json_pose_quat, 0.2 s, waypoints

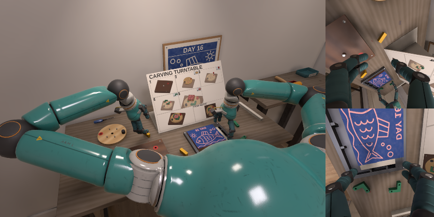R 434 -116 872, 8 2 -100, 98 15 8, 102, tips 0 -60 145, 12 59 147, -12 60 147. L 421 248 951, 29 -30 -91, 91 -23 36, 52, tips 0 35 146, 12 -34 146, -12 -35 147. Base. Camera -184 195 1471, 80 -3 -59, -7 -100 -4
{"right": {"position": [0.434, -0.116, 0.872], "rotation": [0.024, 0.650, 0.759, 0.032], "gripper": 0.102, "thumb": [0.000, -0.060, 0.145], "index": [0.012, 0.059, 0.147], "middle": [-0.012, 0.060, 0.147]}, "left": {"position": [0.421, 0.248, 0.951], "rotation": [0.210, 0.782, 0.586, 0.025], "gripper": 0.052, "thumb": [0.000, 0.035, 0.146], "index": [0.012, -0.034, 0.146], "middle": [-0.012, -0.035, 0.147]}, "base": [0.000, 0.000, 0.000]}

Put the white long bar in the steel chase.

{"right": {"position": [0.432, -0.116, 0.880], "rotation": [0.022, 0.651, 0.758, 0.029], "gripper": 0.103, "index": [0.012, 0.060, 0.147], "middle": [-0.012, 0.059, 0.147]}, "left": {"rotation": [0.210, 0.780, 0.589, 0.026]}}
